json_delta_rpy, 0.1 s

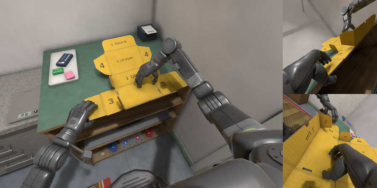R 526 -219 857, 1 1 -100, 6 100 1, 58, tips 16 10 124, 20 85 125, 4 81 125, -13 76 121, -28 77 110. L 440 72 845, 56 -36 -75, -63 40 -66, 52, tips 15 -13 124, 21 -80 125, 4 -80 125, -12 -81 122, -28 -83 109. Base. Head -19 49. Camera 91 -32 1369, 58 -21 -79, -32 -95 1

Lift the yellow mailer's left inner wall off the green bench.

{"right": {"grip": 0.57}, "left": {"position": {"x": 1.0, "y": -3.4, "z": 18.1}, "rotation": {"roll": -0.7, "pitch": 1.3, "yaw": -4.5}}}
